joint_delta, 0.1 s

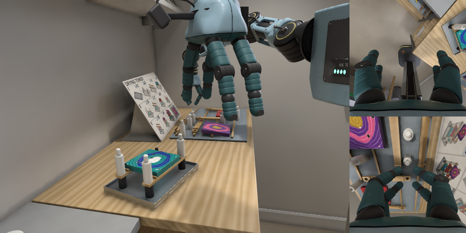R joints 40 113 -76 67 121 -68 -13, 196 -734 125, 0 0 -100, 81 -59 0, 20, tips 19 -18 131, 19 18 131, -19 18 131, -19 -18 131. L joints 107 17 -88 76 -76 101 -29, 498 40 302, 0 0 -100, 0 -100 0, 112, tips 19 66 131, 19 -66 131, -19 -66 131, -19 66 131. Torso joints 711. Base. Camera 667 341 372, -31 -91 -26, -94 34 -6

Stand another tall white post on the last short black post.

R500491490496501511499499t500500500i500500500m500500500r500500500 L500499500499500500500500
